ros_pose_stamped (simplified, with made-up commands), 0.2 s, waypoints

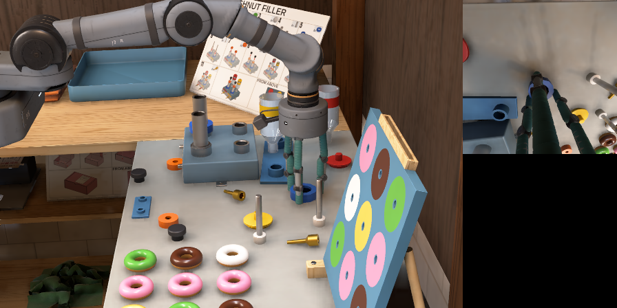R 716 -35 16, 0 0 -100, 64 -77 0, 56. Camera 553 -1496 764, 1 91 -41, 100 -3 -4
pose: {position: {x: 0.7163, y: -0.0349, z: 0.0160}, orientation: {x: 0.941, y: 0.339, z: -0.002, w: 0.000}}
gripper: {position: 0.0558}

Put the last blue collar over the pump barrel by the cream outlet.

pose: {position: {x: 0.7163, y: -0.0339, z: 0.0340}, orientation: {x: 0.941, y: 0.339, z: -0.002, w: 0.000}}
gripper: {position: 0.0476}
